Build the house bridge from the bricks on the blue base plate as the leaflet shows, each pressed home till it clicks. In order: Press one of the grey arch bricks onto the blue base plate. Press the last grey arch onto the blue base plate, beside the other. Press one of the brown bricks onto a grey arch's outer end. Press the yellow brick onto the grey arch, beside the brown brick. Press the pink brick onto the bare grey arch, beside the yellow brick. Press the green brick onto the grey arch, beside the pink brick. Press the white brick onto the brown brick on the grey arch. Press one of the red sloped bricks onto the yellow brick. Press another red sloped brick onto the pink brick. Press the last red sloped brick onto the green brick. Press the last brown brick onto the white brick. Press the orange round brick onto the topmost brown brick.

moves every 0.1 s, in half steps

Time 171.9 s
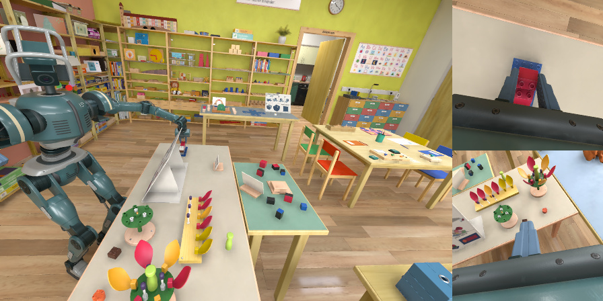C526 R359571361575565489486500401000e274595356 L428655604498593537600499507030e359591605

L499546498497500502500
L499550498
hold
hold
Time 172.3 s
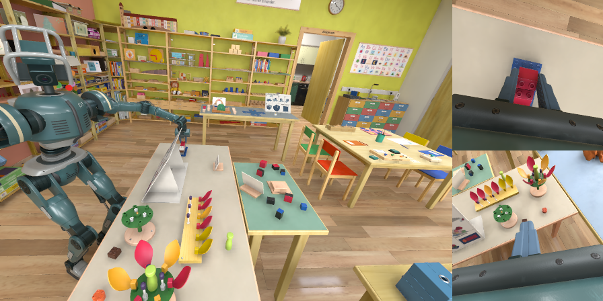C526 R358572361575565489486500401000e274595356 L428655604499593536600499508030e359591604

L500534500499502503500
L498518501
L498506501501502502500
L500496500
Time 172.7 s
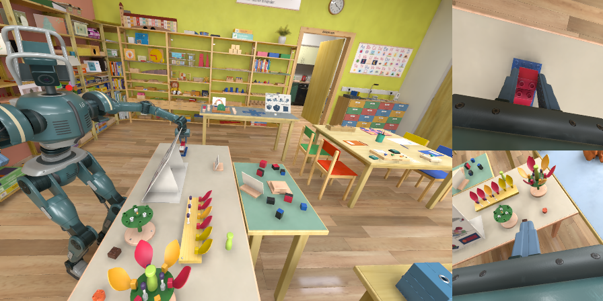C526 R359571362575565489486499401000e274595356 L428655604499593537600499506030e358591605

L501492502
L504494502
hold
hold
hold
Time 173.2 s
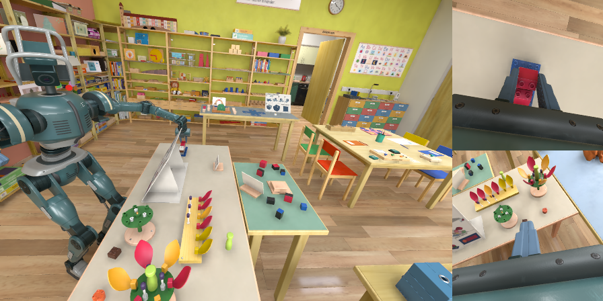C526 R359571361575565489486499401000e274595356 L429654604498593537600499506030e359591605

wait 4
L499502498
L497504495
L498506497
L499508498
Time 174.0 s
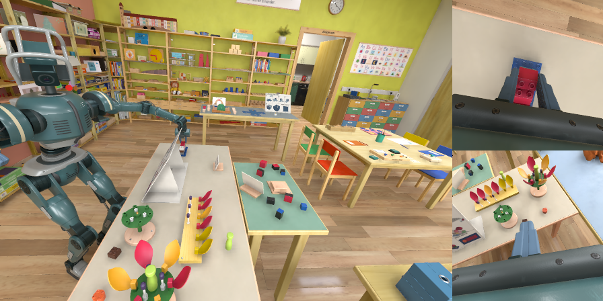C526 R359571362575565489486499401000e274595356 L429655604498593537600499506030e359591605

L500516500
L500524500498502501500
L500534500
L499542498497500502500e502504496
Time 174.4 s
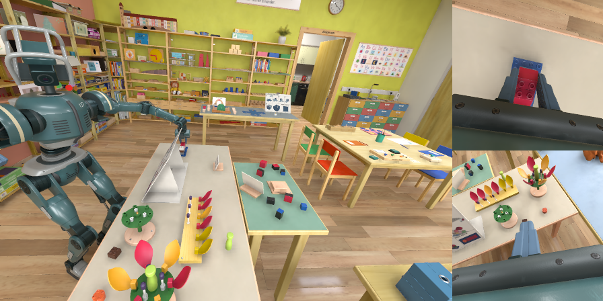C526 R359571361575565489486500401000e274595356 L429656604499593537600499506030e359591604

L499546498
hold
hold
L497532499
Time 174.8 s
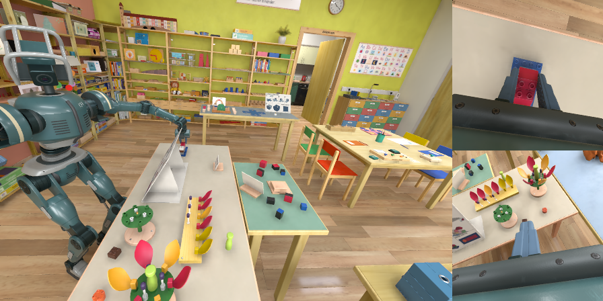C526 R358572361575565489486500401000e274595356 L429656604499593537600499507030e359591604

L500518500498500501500
L500510500
L500502500500500500513
hold
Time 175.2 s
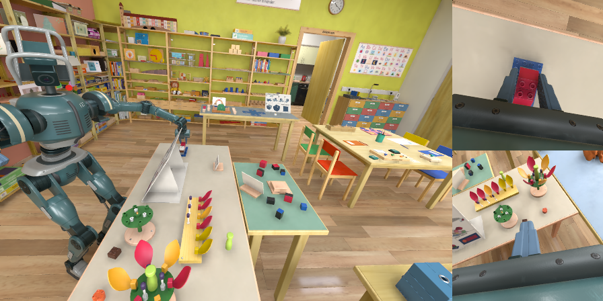C526 R359571361575565489486499401000e274595356 L429656604499593537600498507037e359590605

hold
hold
L500498500
hold
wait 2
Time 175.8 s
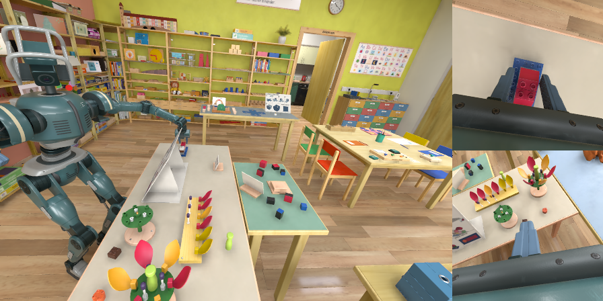C526 R359571362575565489486499401000e274595356 L429656604499593537600499507043e359590605

R507512503500500500540 L500492500500500500512
R513526506500502500540 L500480500
R525546510501502502540 L501466497500504500500
R539562513501502502540 L503454493502508499500
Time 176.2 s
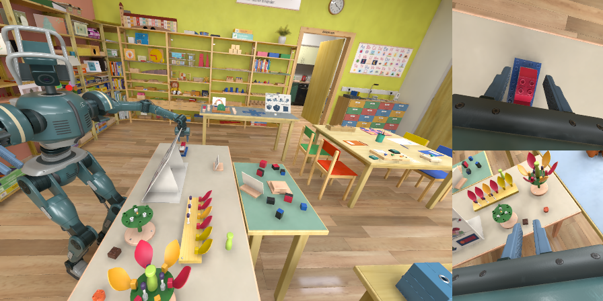C526 R364579363574566488485500401024e274598357 L429650603500593537600498504055e358589605

R547574515501502502539 L504450488502516496500
R553576516499504503500 L505452482504524495500
R553572516499504503500 L505454475506530494500
R547562515501502502500 L506456472505532492500
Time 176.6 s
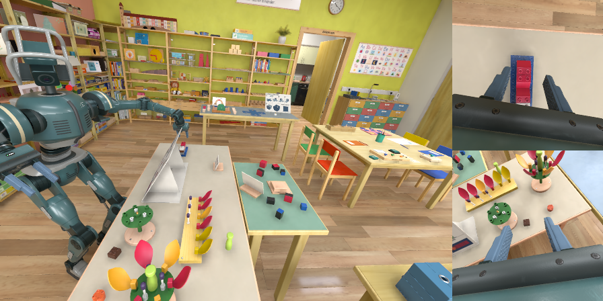C526 R375596367572568487482499402058e276602358 L430640599512591539599494485055e356585608

R535546510 L506456472505534492500
R522528505500502500500 L506456472505534492500
R511514502 L505458471505534492500
L503456472505534492500
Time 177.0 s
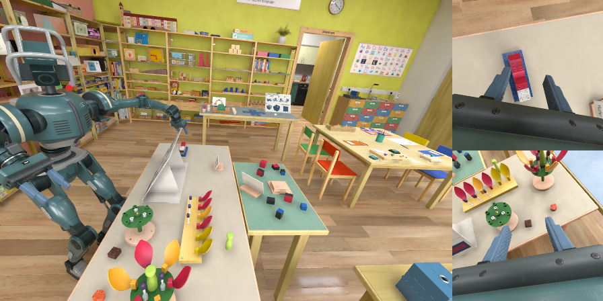C526 R379601368572568486481500402058e279604359 L431630592527589537591489459055e352582610

L503456472505534492500
L503456472505534492500
L500456471506534494500
L500456471506534494500
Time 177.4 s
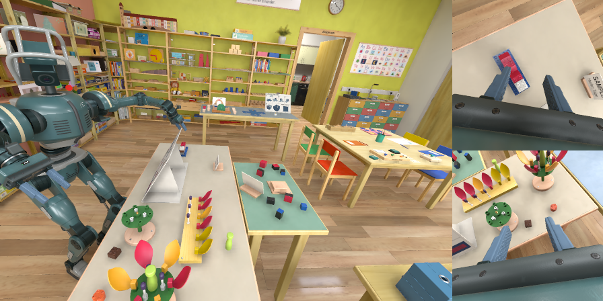C526 R379601368572568486481500402058e279604359 L431621587540585533578487439055e348578612

L500456471505534492500
L499454472505534492500
L498454471505536492500
L497456469505536492500
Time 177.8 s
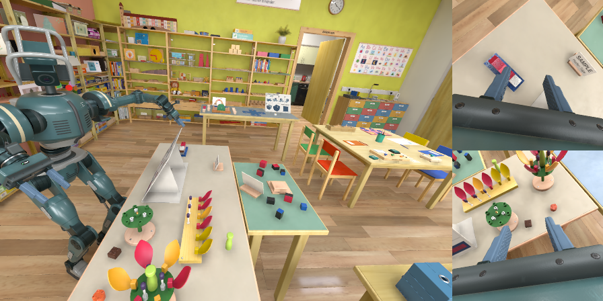C526 R379601368572568486481500402058e279604359 L431609580554581523555486418055e343575614

L496456472505534492500
L496454472505534492500
L495452470505534492500
L492456469505534492500
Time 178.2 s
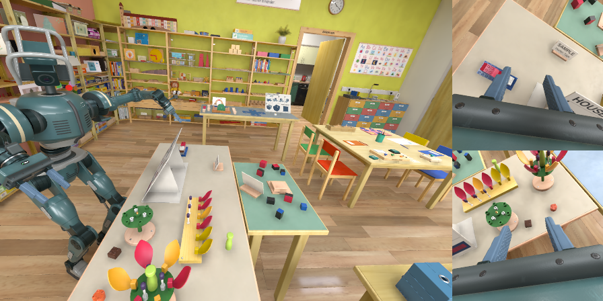C526 R379601368572568486481500402058e279604359 L430600574562577512534487407055e339572615

L493454471505534492500
L492454472505534492500
L490456473505534492500
L489456472505534492500
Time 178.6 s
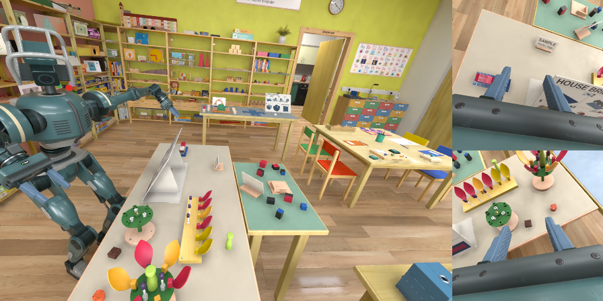C526 R379601368572568486481500402058e279604359 L427590567568573498508489401055e335570616

L489456472505534492500e491504504
L487456473506534491500
L484456472506534491500
L483456473505534492500
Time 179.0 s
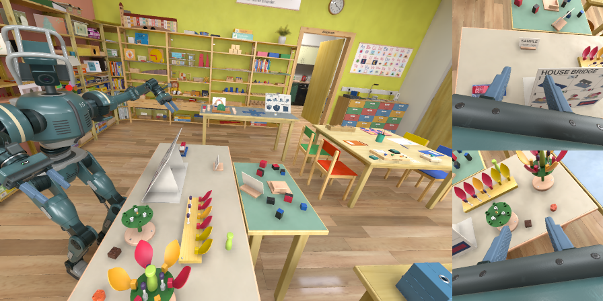C526 R379601368572568486481500402058e278604359 L424579560570568480477495403055e333571616

L481458474503534493500
L481462479504530495500
L485474484504522495500
L491484489502514496500
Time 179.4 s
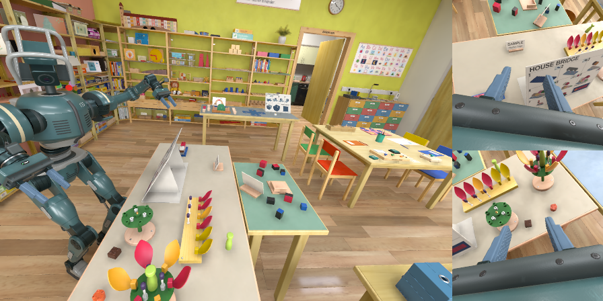C526 R379601368572568486481500402058e278604359 L420572556568566469460499409055e332571616

L495492496
L499498498500502500500
hold
L500502500
hold
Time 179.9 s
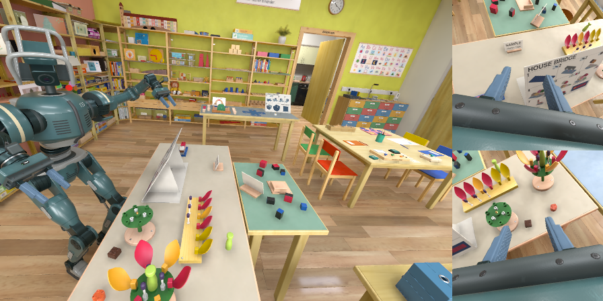C526 R379601368572568486481500402058e278604359 L420571556568566467457500410055e332571616

R500510500e503512501 L500510500e500510500
R500526500e503528501 L500526500e500526500
R500540500e500538500 L500540500e498538501
R500548500e497544502 L500548500e494540502
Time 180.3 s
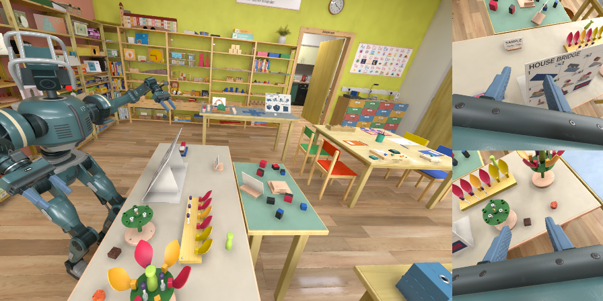C526 R379607368572568486482500402058e278609359 L420577556568566467457500410055e332575617

R500548500e497542502 L500548500e494538502
R500542500e500540500 L500542500e497538499
R500538500e502540499 L500538500e502542499
R500532500e505538497 L501532502e507546500
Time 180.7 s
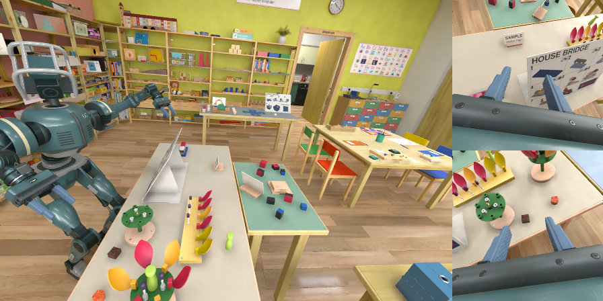C526 R379618368572568486482500402058e278619359 L420588556568566467457500410055e331584617

R500518500e505524497 L500518500e509534499
L500506500
hold
hold
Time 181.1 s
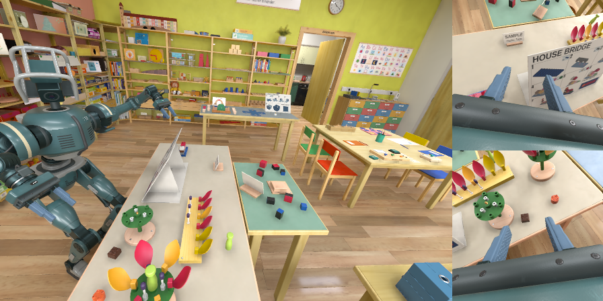C526 R379619368572568486481500402058e279622358 L420589556568566467457500410055e332589616

hold
R500504500
R507514500501500502500
R518526502
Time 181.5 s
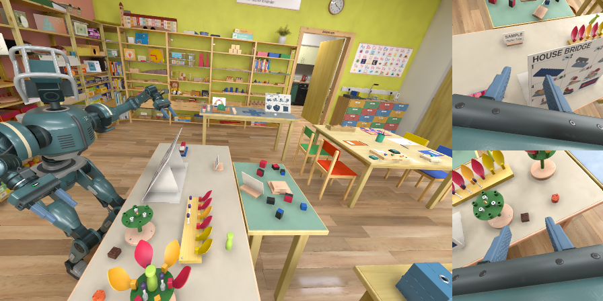C526 R380621368572568486481500402058e279622359 L420589556568566467457500410055e332588616

R534548504501502502500 L500500500
R545570504500502504500
R553580504500504504500
R554584506
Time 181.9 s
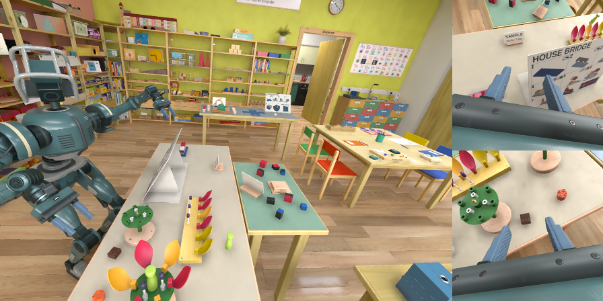C526 R390637369569570485479500402058e286629361 L420589556568566467457500410055e332588616

R552582507501502502500
R549576506500504504500
R538556504
R523534502501502502500
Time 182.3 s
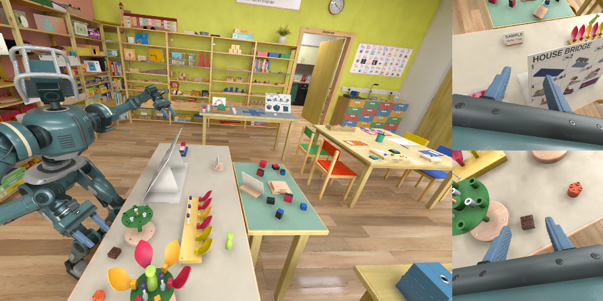C526 R399651370567572484477500403058e293637367 L420589556568566467457500410055e332588616

R510516501
hold
hold
hold
hold
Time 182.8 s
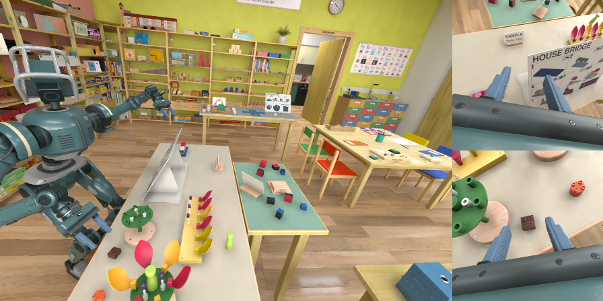C526 R400652370567572484477500403058e294638367 L420589556568566467457500410055e332588616

R499516503500500500492
R502534506500500500488
R512548504
R524552501
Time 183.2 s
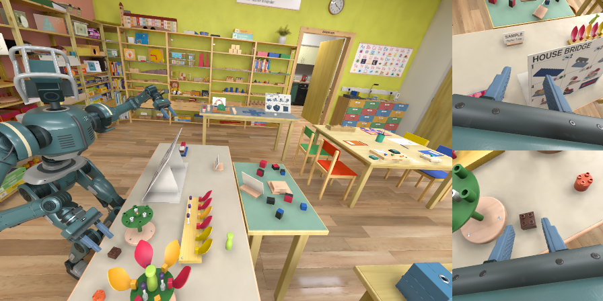C526 R402660370567572484477500403046e294640369 L420589556568566467457500410055e332588616

R533550495
R536542493
R527526494
R515516497
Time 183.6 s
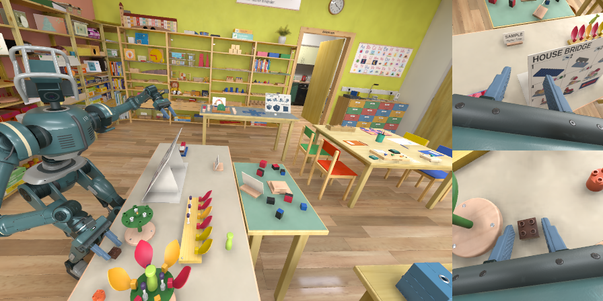C526 R408669369567572484477500403046e299644373 L420589556568566467457500410055e332588616

R506506498499500498500
hold
hold
R500500500500500500460
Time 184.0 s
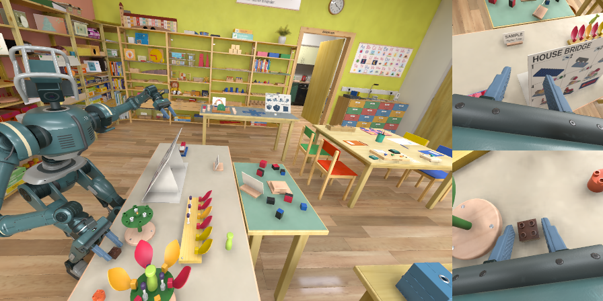C526 R409669369568572484477500403046e299644373 L420589556568566467457500410055e332588616

R500500500500500500460
R500500500500500500460
R500500500500500500466
hold
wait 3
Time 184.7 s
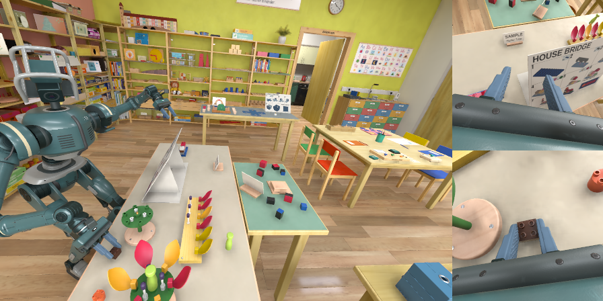C526 R409669369568572484477500403030e299644373 L420589556568566467457500410055e332588616

R494492502
R485484503
R473474506
R463462509
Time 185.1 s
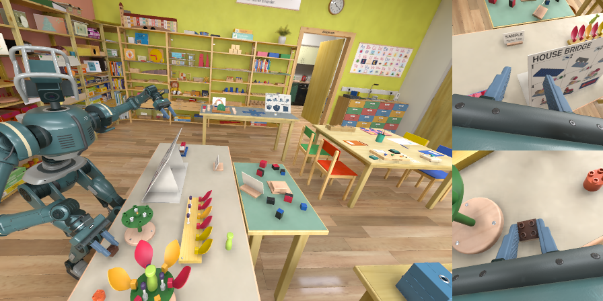C526 R405666370568572484477500403030e296643372 L420589556568566467457500410055e332588616

R460448512500502500500
R461438513500504500500
R468426521501506502500
R475414531501508502500
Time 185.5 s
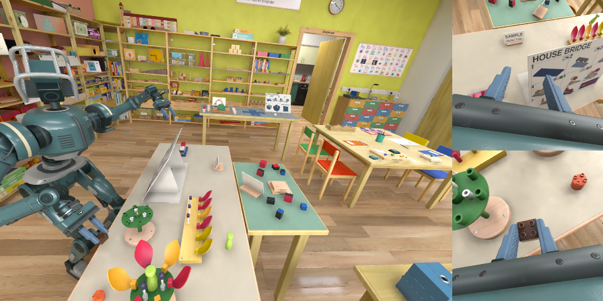C526 R398654373567572482475500403030e293639368 L420589556568566467457500410055e332588616

R478412543500510500500
R479416556500510500500e552494507
R483422566500510500500e567490512
R486428574500510500500e572464501
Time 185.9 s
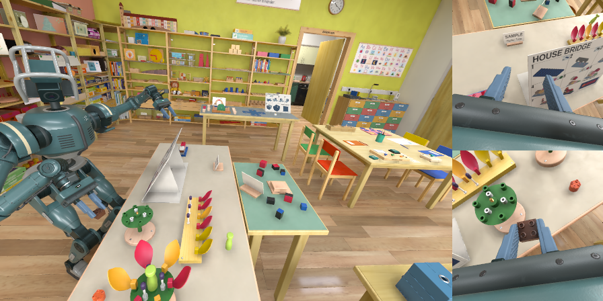C526 R393633385566572477467500406030e304636368 L420589556568566467457500410055e332588616

R486434581500510500500e575444494
R488440584501508502500e578436499
R490448585501508502500e581432507
R493456581500508500500e578430514
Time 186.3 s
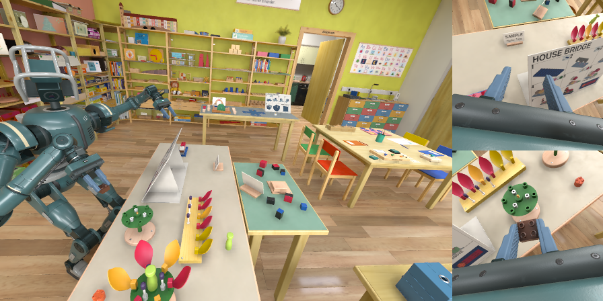C526 R390619403564572472460500408030e321622369 L420589556568566467457500410055e332588616

R494468561500506500500e556440514
R496480538503504501500e532450505
R498490518e513470501
R500498504500500500500e503490501
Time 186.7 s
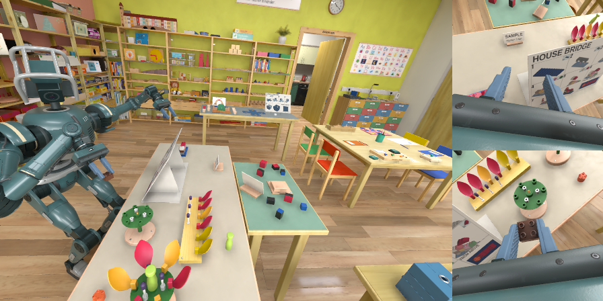C526 R389614413563572470456500410030e329612370 L420589556568566467457500410055e332588616

hold
R500500500
hold
B500502503
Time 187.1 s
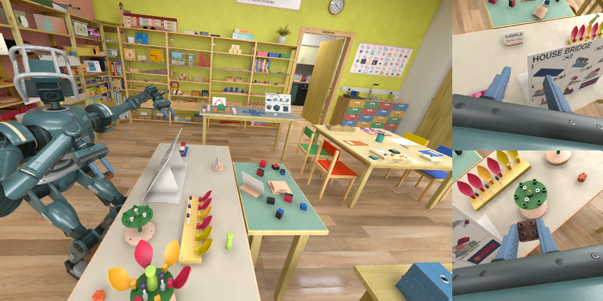C526 R389614413563572470456500410030e329612370 L420589556568566467457500410055e332588616

B500506509
B500511515
R501500502 B499515520
B499518526
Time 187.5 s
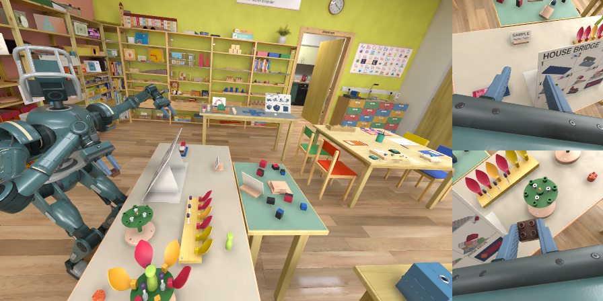C526 R393614419564572472460500409030e335612376 L418589563569566470460500408055e328588622

B499522532
B498526537
B498529540
B498531543
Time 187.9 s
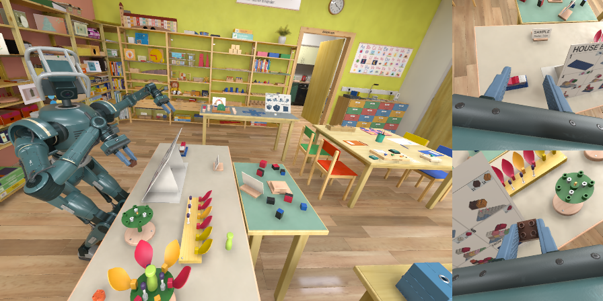C526 R403614444566572479471500404030e350612393 L411589590572566478471500404055e315588637

B498533547
B497534549
B497535551
B497536552
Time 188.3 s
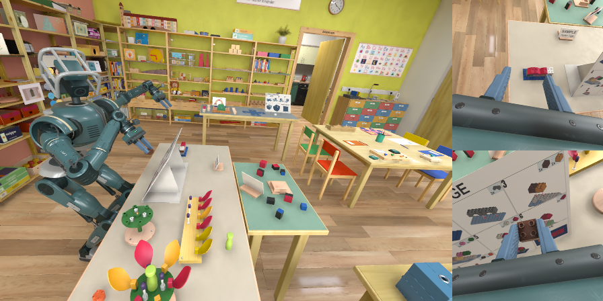C526 R411614477569572490485500401030e367612418 L397589622574566489486500401055e295588654

B497537553
B497537552
B497536551
B497534549
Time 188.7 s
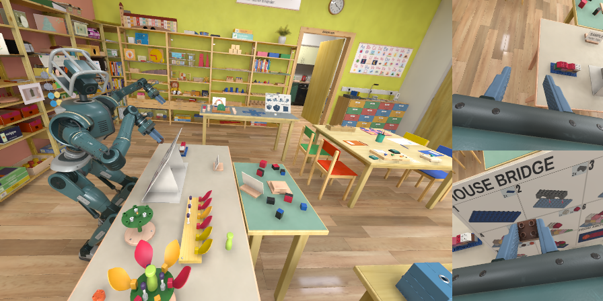C526 R415614513570572501502500400030e380612448 L377589654575566501502500400055e272588669

B498533547
B498531544
B498528539
B498524535
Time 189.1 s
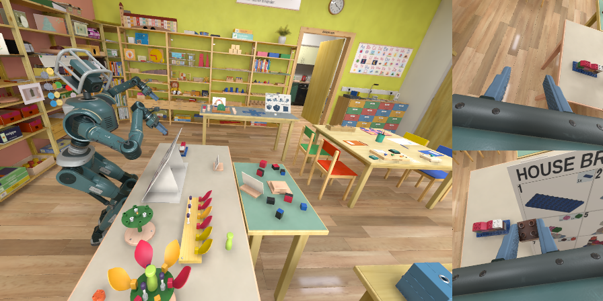C526 R413614544569572510515500401030e388612475 L356589679574566512516500401055e250588679

B499521530
B499518525
B499514520
B500509514
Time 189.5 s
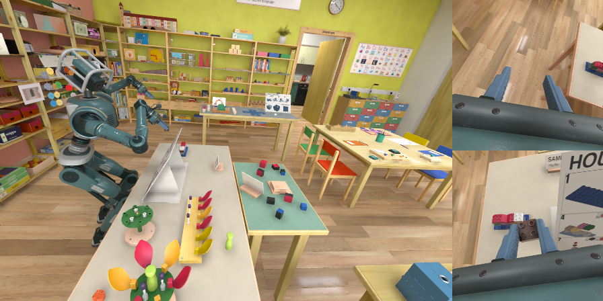C526 R410614562568572516523500403030e390612491 L342589692573566518524500403055e236588683

B500505508
hold
hold
hold
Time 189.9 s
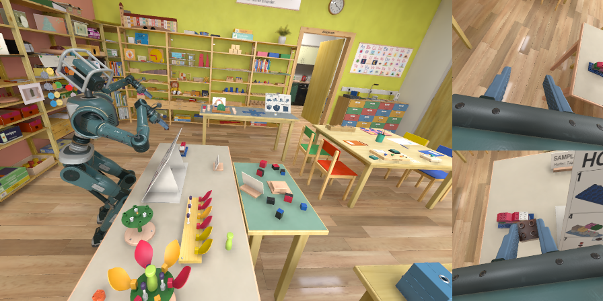C526 R409614565567572517525500403030e391612493 L340589693573566519525500403055e234588683

hold
hold
R506512506500502500500e501494497
R516528511500504500500e500488493
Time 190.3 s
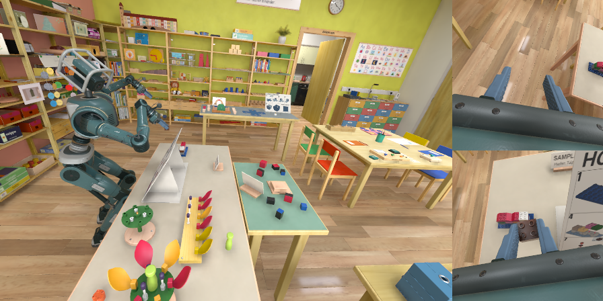C526 R410615565568572517524500403030e391611493 L340589693573566519525500403055e234588683

R530550521500508500500e501484494
R540570529500512500500e503480498
R546582535502514499500e505484508
R549586535503514501500e504506524
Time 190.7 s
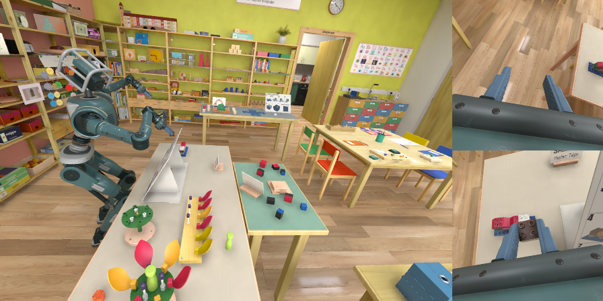C526 R418630571569572511516500401030e392607493 L340589693573566519525500403055e234588683

R547584536501514502500e502526537
R542576535500512500500
R531558525502508499500
R520538516502506499500
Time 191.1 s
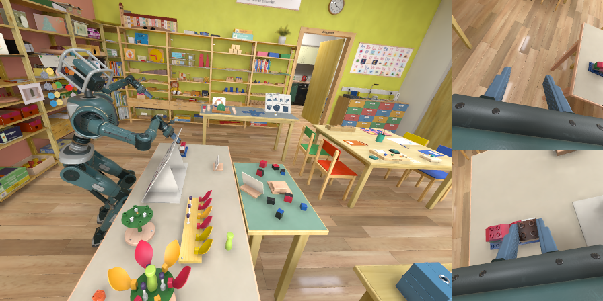C526 R426645577569572505507500400030e392613501 L340589693573566519525500403055e234588683

R510518508
hold
hold
hold
hold
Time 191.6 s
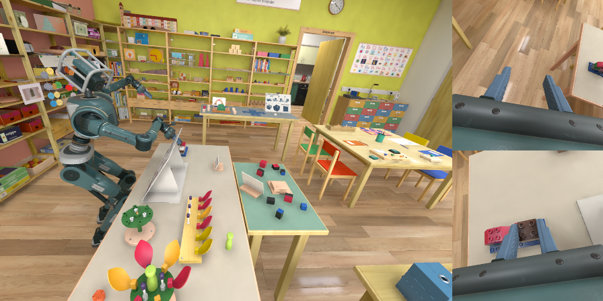C526 R428648578570572504505500400030e392614502 L340589693573566519525500403055e234588683

R506504498
R512510497498498501500
R515512497
R515512497
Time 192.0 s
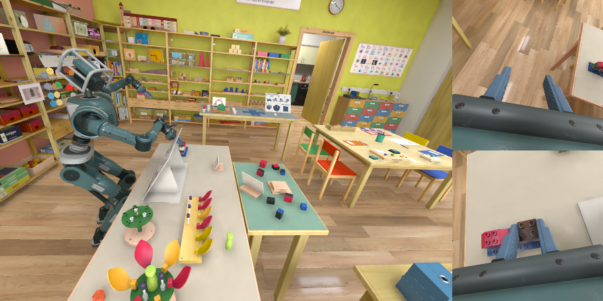C526 R430650578569572504506499400030e391615502 L340589693573566519525500403055e234588683

hold
R503502501499500498500
hold
R500498500
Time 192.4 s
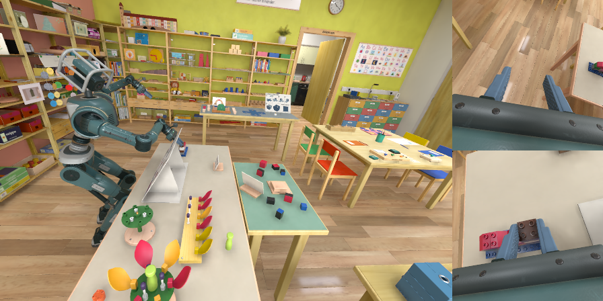C526 R431651578570572503506499400030e391615502 L340589693573566519525500403055e234588683

hold
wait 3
R500502500
R500506500
R500510500
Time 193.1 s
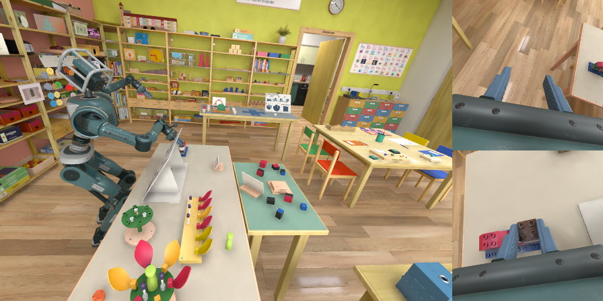C526 R431652578570572503506499400030e391615501 L340589693573566519525500403055e234588683

R501516502499500503500
R500522500
R499536498499500506500
R499550498
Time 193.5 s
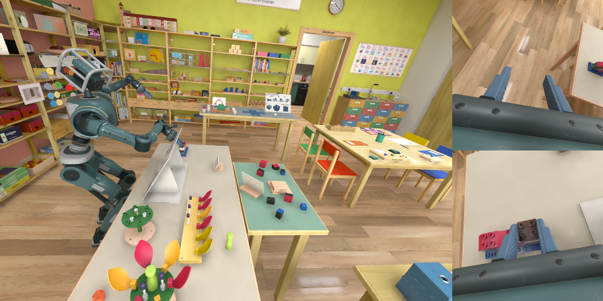C526 R431652578570571504506500400030e391616501 L340589693573566519525500403055e234588683

R499552498497500509500
hold
hold
hold
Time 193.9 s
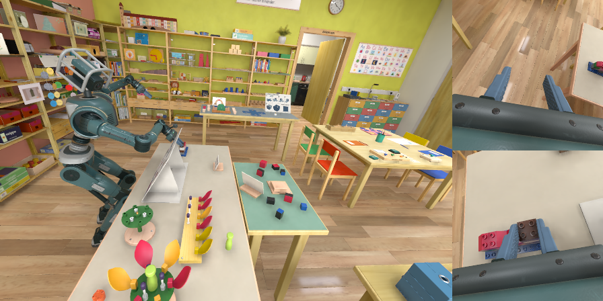C526 R432652578571571504505500400030e391616502 L339589693573566519525500403055e234588683

R499536498497500507500
R500520500498500504500
R500506500
R498496501
